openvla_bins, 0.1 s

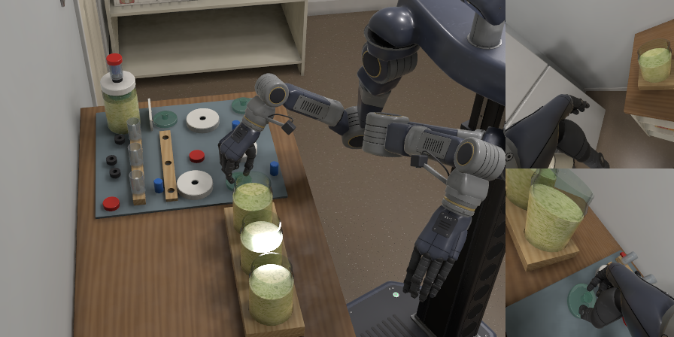R -35 18 1849, 0 74 67, -79 41 -46, 17, tips 15 25 124, 15 69 125, 6 44 74, -10 40 66, -21 39 60. L 326 191 1383, 1 74 67, 61 -54 58, 96, tips 15 12 123, 21 -106 124, 4 -106 125, -13 -107 122, -28 -104 102. Base. Camera 2158, 0 -74 -67

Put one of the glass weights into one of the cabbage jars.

129 129 129 128 128 128 31 128 130 128 128 125 128 128 128 128 128 128 128 128 128 128 128 128 128 128 128 128 255 128 128 128 128 128 128 128 128 128 128 128 128 128 128 128 128 128 128
